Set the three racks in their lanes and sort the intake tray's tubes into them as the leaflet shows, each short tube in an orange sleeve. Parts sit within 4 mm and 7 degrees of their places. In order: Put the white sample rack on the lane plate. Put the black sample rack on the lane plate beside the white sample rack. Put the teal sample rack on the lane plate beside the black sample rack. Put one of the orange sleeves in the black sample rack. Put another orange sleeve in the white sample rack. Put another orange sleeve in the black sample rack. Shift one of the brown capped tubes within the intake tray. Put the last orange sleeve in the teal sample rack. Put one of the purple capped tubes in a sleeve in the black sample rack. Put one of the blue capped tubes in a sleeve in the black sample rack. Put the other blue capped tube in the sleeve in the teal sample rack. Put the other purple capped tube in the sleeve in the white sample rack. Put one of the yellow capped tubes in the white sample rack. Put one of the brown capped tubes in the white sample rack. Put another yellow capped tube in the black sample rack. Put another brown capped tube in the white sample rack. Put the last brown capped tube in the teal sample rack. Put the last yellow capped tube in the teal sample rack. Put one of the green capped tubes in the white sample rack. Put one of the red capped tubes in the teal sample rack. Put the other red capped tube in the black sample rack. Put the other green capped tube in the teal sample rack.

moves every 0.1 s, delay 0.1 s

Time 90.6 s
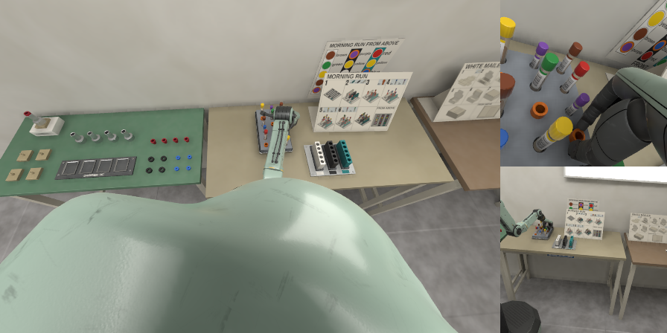C564 R545697401500600501555499584008t520536649i521573652m508552590r487548580e514651289

Rt501512497i502490496m500500496r500500496
Rt501513496i502488496
Rm500500496r500500496
Rt501512497m500500496r500500497
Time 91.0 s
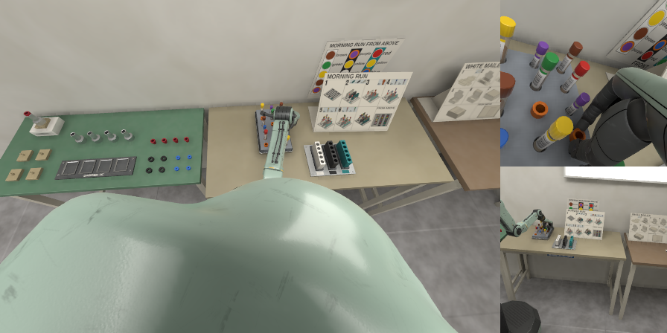C564 R545698400500600501555500584005t520538649i521572650m508553586r487548576e514651289

Rm500500496r500500497
Rm500500496r500501497
Rm500500496r500501497
R500500499
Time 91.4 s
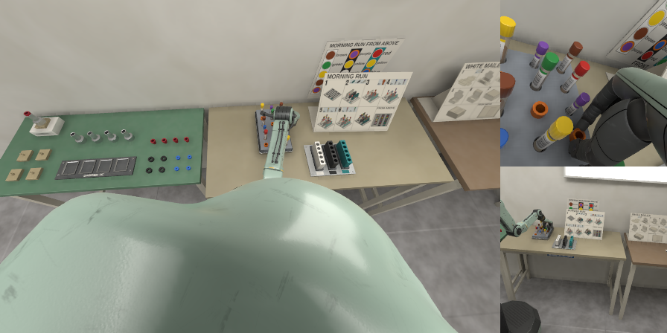C564 R545698400500600500555500584006t520538649i521572650m508553581r487549572e514651289

R500492499t500510497i501490497m500500497r500501497
R500481500t500509498i501491498m500500497r500501497
R500473500t500508498m500501497
R500469500r500501499
